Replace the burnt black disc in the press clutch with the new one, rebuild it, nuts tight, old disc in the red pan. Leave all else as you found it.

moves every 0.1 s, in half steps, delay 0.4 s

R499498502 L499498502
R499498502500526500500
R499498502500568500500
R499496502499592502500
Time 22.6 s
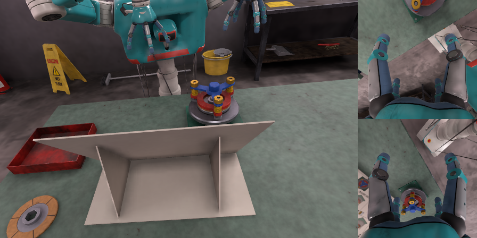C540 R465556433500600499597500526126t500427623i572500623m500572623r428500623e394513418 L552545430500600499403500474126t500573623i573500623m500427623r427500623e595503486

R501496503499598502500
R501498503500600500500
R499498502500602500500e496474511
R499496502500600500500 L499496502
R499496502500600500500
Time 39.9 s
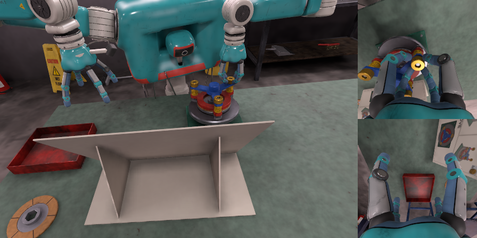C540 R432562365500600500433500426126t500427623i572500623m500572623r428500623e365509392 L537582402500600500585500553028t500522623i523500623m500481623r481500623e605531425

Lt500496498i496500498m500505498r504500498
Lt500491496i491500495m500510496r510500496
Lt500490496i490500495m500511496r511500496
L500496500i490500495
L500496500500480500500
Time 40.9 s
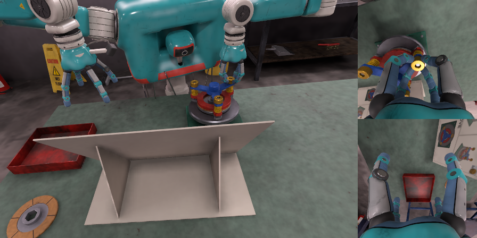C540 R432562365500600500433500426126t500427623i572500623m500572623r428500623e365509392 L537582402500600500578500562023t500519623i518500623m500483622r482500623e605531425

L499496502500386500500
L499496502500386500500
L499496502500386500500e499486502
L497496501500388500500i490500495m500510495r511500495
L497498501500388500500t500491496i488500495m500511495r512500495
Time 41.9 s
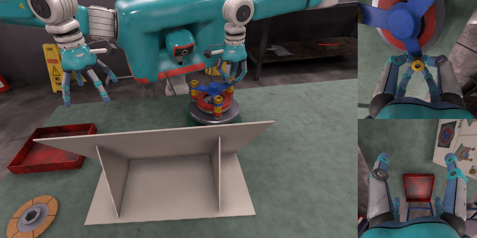C540 R432562365500600500433500426126t500427623i572500623m500572623r428500623e365508392 L537582402500600500409500540023t500519623i517500623m500483622r481500623e605525426

L496496500500386500500
L496496500500386500500i486500493
L497496498500386500500e495480501
L497496498498386499500
L498496499499386497500
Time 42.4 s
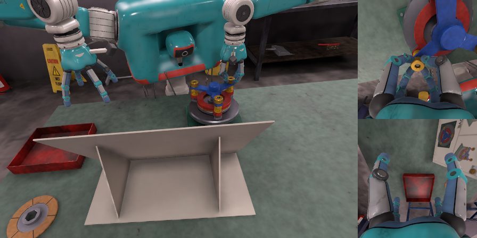C540 R432562365500600500433500426126t500427623i572500623m500572623r428500623e365509392 L537582402500600500421500439022t500518623i518500623m500483622r482500622e604521426

L498496499500386500500
L498496499498386499500
L498496499498386499500
L499496497500386500500e493480503
L499496497500386500500
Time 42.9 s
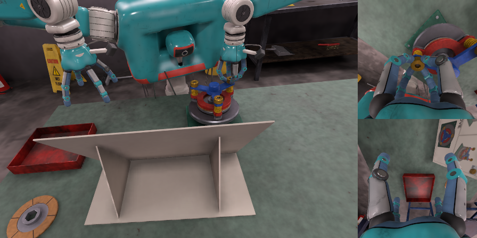C540 R432562365500600500433500426126t500427623i572500623m500572623r428500623e365509392 L537582402500600501516501401022t500518623i518500623m500483622r482500622e603516427

L499496497499400497500
L501496498499420497500
L501496498500448500500
L501496498500478500500
hold
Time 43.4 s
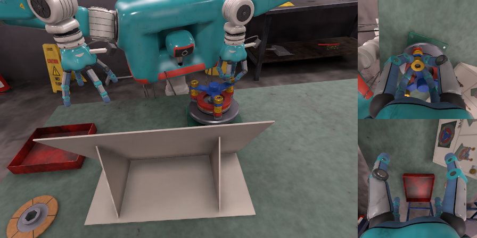C540 R432562365500600500433500426126t500427623i572500623m500572623r428500623e365509392 L537582402500600500594501466022t500519623i518500623m500483622r482500622e602512428

hold
L500496500500508500500t500493497i490500495m500510495r509500496
L500496500500518500500t500498499i497500499m500503499r503500499
L500496500500532500500t500501500i501500500m500499500r499500500
L500498500499550502500t500502500i502500500m500498500r498500500
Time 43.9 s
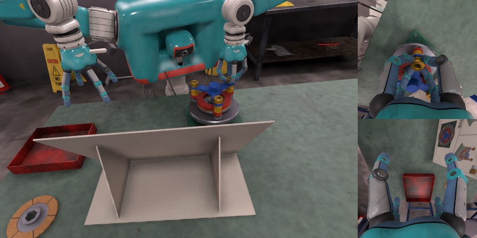C540 R432562365500600500433500426126t500427623i572500623m500572623r428500623e365509392 L537582402500600501600500497022t500519623i518500623m500483622r482500622e601510428

L500498500499580502500t500503500i503500500m500497500r497500500
L502498501500602500500t500504500i505500500m500495500r495500500e505512499
L499498502500612500500i505500499m500494500
L499498502500614500500i504500500
L501498503500614500500t500501500i502500500r498500501
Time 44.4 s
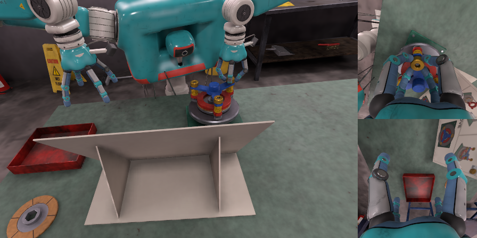C540 R432562365500600500433500426126t500427623i572500623m500572623r428500623e365509392 L537581402499600500594501466027t500521623i520500623m500481622r481500622e602512428

L501498503499614502500t500501500m500499501e503512499
L499498502499616502500
L499496502500614500500
L499496502500614500500
L499498502500614500500
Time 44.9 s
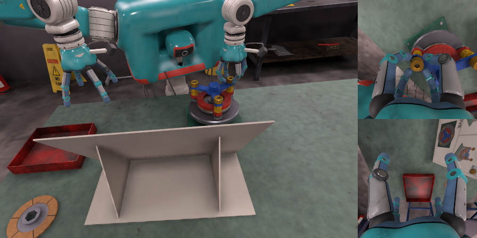C540 R432562365500600500433500426126t500427623i572500623m500572623r428500623e365509392 L537582402500600501516500401036t500525623i525500623m500475623r476500623e603516427

L499498502500616500500e504514498
L499498502502616501500
L499498502501614503500
L501498503499614502500e500510500
L501498503500614500500
